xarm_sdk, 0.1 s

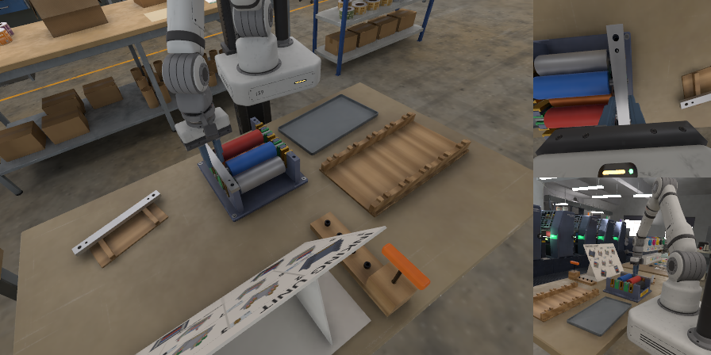R 475 -265 106, -1 0 -100, 20 -98 0, 21. Base. Camera 993 -272 552, -66 17 -73, 35 93 -9
arm.set_servo_cartesian([475.3, -265.3, 106.3, -180.0, 0.4, 11.3])
arm.set_gripper_position(163)
base.move(0.0, 0.0, 0.0)

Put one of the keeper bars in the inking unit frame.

arm.set_servo_cartesian([475.3, -265.4, 106.1, -179.9, 0.4, 11.3])
arm.set_gripper_position(279)
